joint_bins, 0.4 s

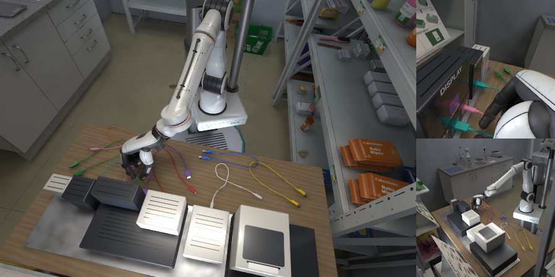R joints 33 3 115 -65 49 112, 497 -415 77, 42 -18 -89, -41 -91 -1, 2, tips 22 49 175, 23 83 177, 9 62 105, -14 57 93, -30 55 84. Torso joints 343. Base. Camera 866 -269 810, -54 18 -82, 23 97 5

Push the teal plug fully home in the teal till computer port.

131 136 133 114 113 153 8 127 125 129 127 131 129 128 128 128 128 128 128 128 128 128 128 128 128 128
